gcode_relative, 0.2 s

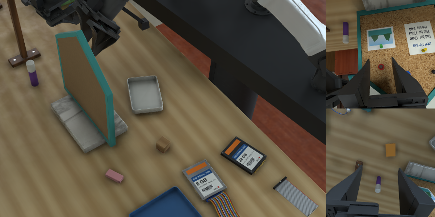R 399 -300 176, -5 -4 -100, -5 100 -4, 75. L 444 -144 191, 77 -10 -63, 15 99 2, 45. Camera 958 629 1083, -45 -44 -77, -73 68 4

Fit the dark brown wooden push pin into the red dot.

T2 G91 G1 X-33.8 Y1.2 Z9.9 A-0.6 B-0.4 C-0.3 S45.3
